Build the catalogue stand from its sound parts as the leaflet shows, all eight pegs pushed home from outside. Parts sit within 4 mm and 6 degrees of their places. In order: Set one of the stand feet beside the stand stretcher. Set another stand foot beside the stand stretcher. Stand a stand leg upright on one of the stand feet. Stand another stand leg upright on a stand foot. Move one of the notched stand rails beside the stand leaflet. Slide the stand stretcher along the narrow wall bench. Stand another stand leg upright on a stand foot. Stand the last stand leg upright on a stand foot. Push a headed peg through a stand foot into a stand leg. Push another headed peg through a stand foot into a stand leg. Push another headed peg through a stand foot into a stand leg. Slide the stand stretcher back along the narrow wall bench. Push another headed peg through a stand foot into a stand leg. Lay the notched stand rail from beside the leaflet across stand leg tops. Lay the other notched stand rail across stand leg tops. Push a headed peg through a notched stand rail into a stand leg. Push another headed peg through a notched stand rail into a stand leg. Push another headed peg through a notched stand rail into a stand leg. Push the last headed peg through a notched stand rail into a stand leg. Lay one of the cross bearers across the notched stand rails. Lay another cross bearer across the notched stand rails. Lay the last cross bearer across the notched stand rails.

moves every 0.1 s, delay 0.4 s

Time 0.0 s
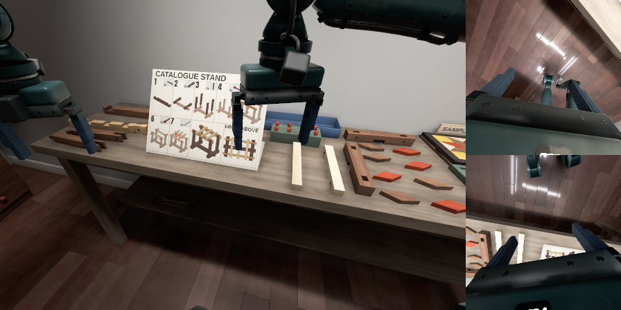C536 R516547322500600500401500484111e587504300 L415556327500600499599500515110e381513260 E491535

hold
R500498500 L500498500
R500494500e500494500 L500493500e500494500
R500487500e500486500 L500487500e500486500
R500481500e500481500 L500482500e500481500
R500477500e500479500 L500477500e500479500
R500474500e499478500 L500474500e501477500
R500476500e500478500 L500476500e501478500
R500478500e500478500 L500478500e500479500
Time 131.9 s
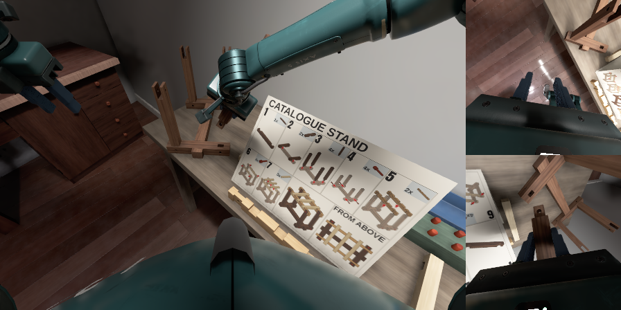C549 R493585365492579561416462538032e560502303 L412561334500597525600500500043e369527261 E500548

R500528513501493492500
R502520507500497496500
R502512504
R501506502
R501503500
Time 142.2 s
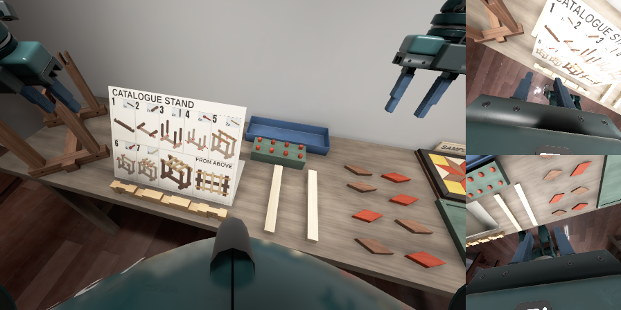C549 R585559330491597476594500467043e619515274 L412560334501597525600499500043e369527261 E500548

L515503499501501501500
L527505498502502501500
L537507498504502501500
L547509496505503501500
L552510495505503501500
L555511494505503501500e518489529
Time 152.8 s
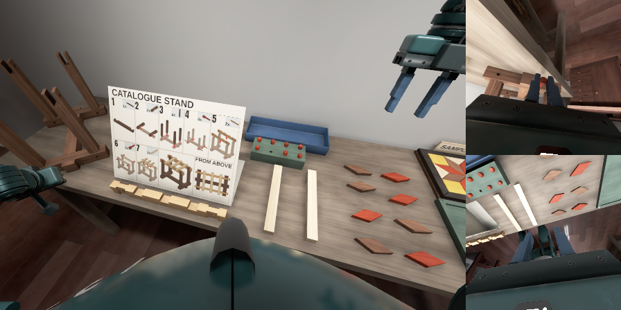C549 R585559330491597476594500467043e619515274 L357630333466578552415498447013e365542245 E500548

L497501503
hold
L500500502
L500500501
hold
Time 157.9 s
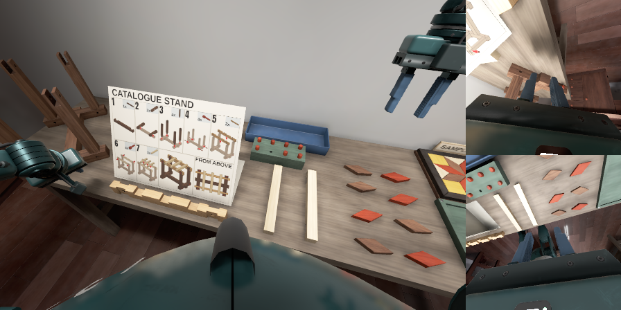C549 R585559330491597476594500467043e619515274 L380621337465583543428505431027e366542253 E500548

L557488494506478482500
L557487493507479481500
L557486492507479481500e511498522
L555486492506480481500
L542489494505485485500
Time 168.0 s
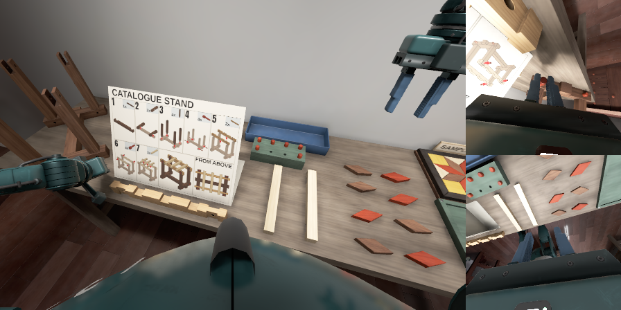C549 R585559330491597476594500467043e619515274 L387630345471575560412504453013e369544262 E500548

L500501503501500500500
hold
hold
hold
hold
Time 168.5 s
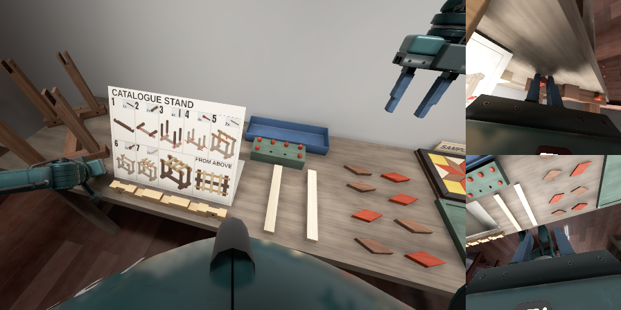C549 R585559330491597476594500467043e619515274 L380637353471572563409500459013e371547267 E500548

L499499503499500500509
L497499506499501500500
L497499506
L499500503
L500501502
L499501502
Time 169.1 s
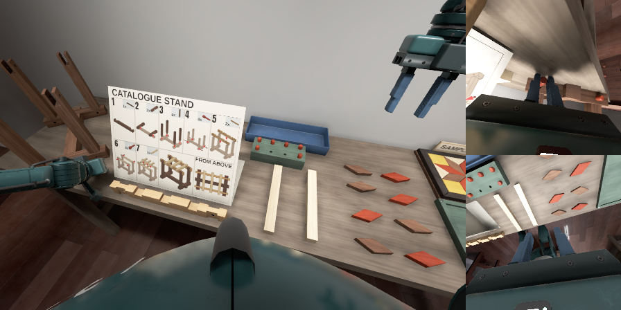C549 R585559330491597476594500467043e619515274 L379636354472572564409500459014e372547267 E500548

L499500503
L498499504
hold
hold
hold
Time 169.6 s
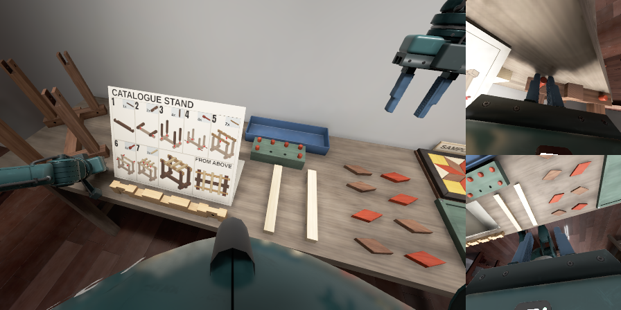C549 R585559330491597476594500467043e619515274 L379637356472572564408500460014e372547269 E500548

L497500505
L495500510499500500500
L495499512
L495499512
L495499511
L496500511
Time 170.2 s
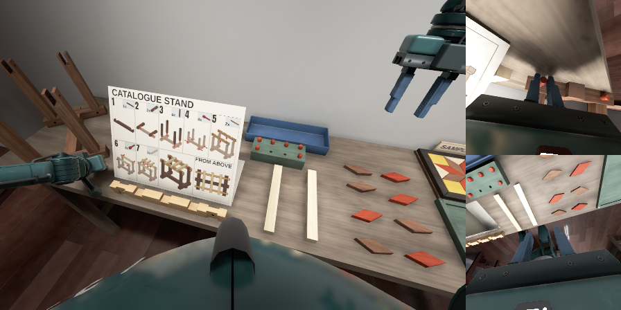C549 R585559330491597476594500467043e619515274 L378636357472572564408500460014e373547270 E500548

L496500509
L497500506
L498500504
hold
hold
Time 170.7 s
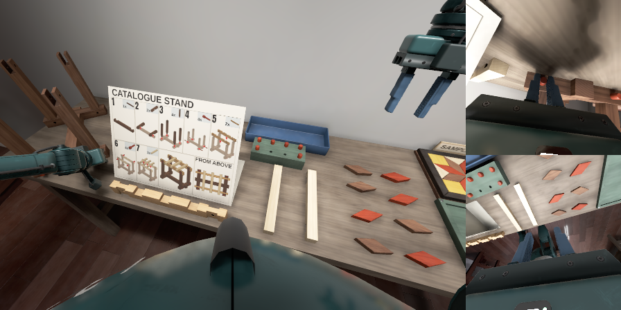C549 R585559330491597476594500467043e619515274 L375636363472572563408500460014e375547274 E500548

hold
L500500501500500500513
hold
hold
hold
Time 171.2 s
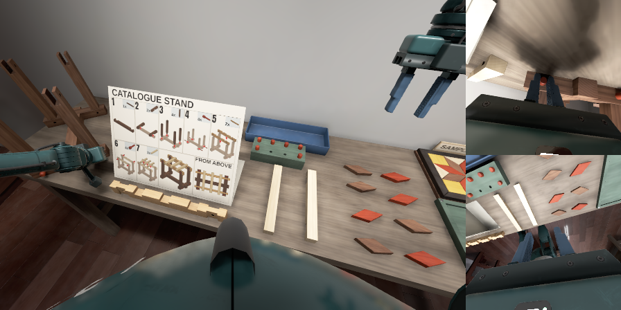C549 R585559330491597476594500467043e619515274 L374636365472572563408500460014e376547275 E500548

L500499499
L501498497
L503496493
L505493488
L508487483500498498500
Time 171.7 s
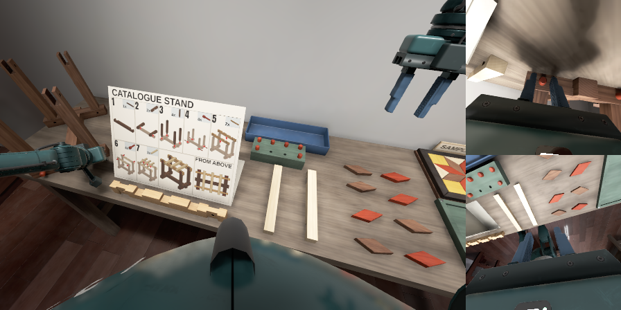C549 R585559330491597476594500467043e619515274 L374636365472573563408499460027e376547275 E500548

L509478480501495496500
L511469480502490493500
L512462481504484488500
L512456485505478484500
L513454488506474482500
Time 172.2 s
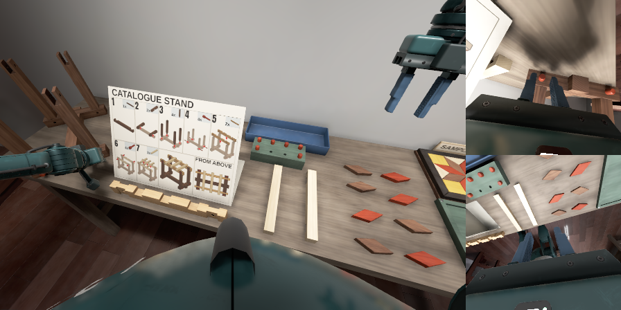C549 R585559330491597476594500467043e619515274 L377631359472573563409501458027e373545270 E500548

L516454492507473481500
L517455496508472481500e500490498
L520455499509471481500e502490505
L523456501510471482500e505489513
L525458504510471482500
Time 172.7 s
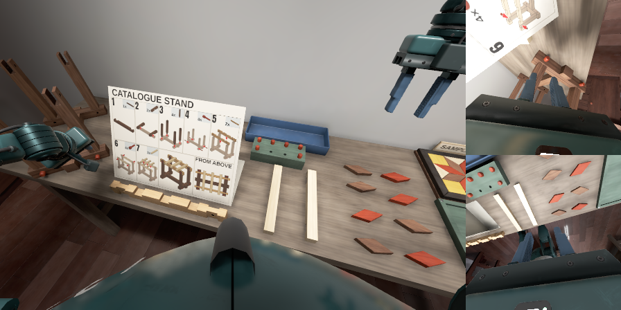C549 R585559330491597476594500467043e619515274 L384609351469575558434527430027e368540258 E500548

L527460507510471482500
L530462509511471482500
L533463512511471483500
L536465514511471483500
L539467516511472483500
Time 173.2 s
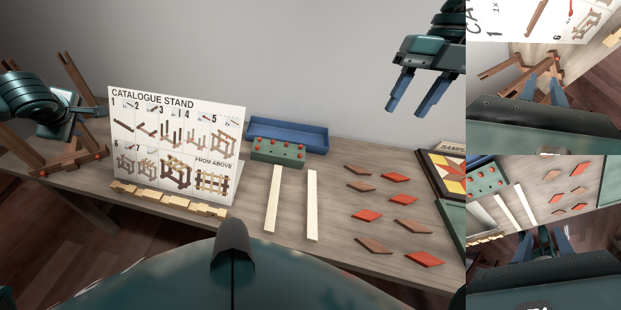C549 R585559330491597476594500467043e619515274 L396585351464576554493555417027e369535261 E500548

L540470517512472483500e529484536
L541474518512472484500e533484535
L543477519512473485500e536488534
L546480520513474485500e540490533
L548486520513474485500
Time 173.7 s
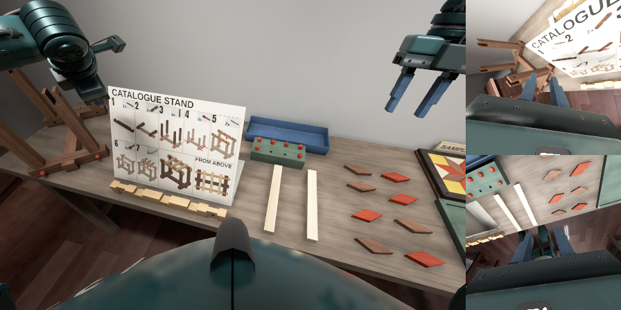C549 R585559330491597476594500467043e619515274 L415566359461578549553563442027e379528279 E500548

L550492520514473485500
L550500519515473486500
L552507517517473486500
L552513514518473487500
L550519511518473487500e549513515
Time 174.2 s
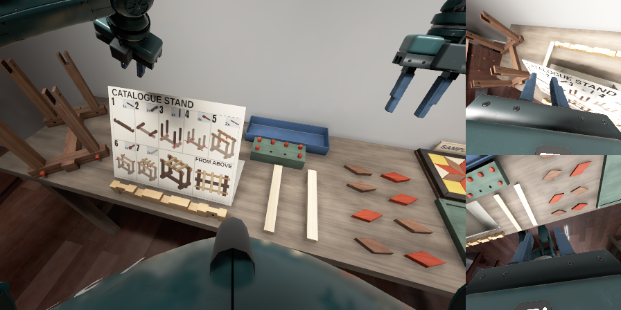C549 R585559330491597476594500467043e619515274 L440555369459578547586550493027e400521298 E500548

L546524507517475488500e547513511
L540524504516478489500
L530519502514483491500
L520514501509489494500
L511508500505494496500
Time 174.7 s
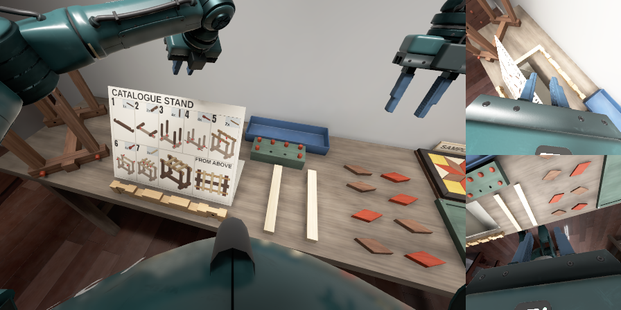C549 R585559330491597476594500467043e619515274 L468562377453574548584521550027e427526310 E500548

L505503500
hold
hold
B500500499
B499501490
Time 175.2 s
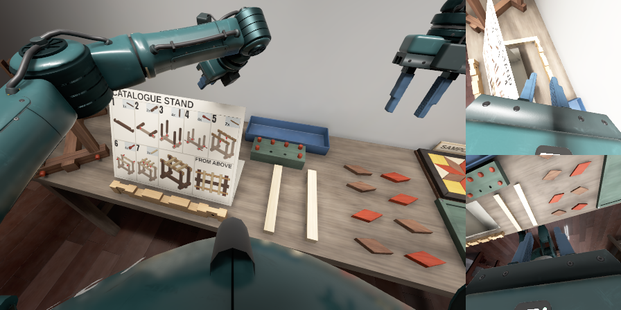C549 R585559330491597476594500467043e619515274 L480570377450572549570500571027e443533312 E500548

B496501474
B493501456
B491502444
B490502439
B491502442
B493502451
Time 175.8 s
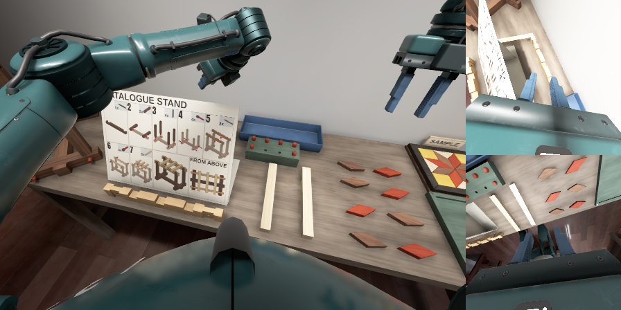C549 R585559330492597476594500467043e618515276 L480570377451572549571500571027e442533311 E500548

B495502465
B497501483
hold
hold
hold
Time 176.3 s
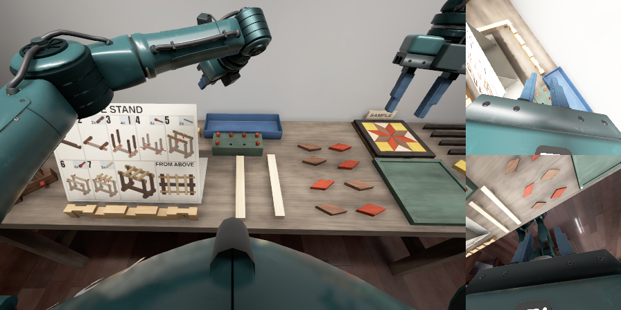C549 R585559330491597476594500467043e618515276 L480569377450571549571501571027e442533312 E500548

hold
hold
hold
L502506501
L505513501499500500500
L508523501498500500500
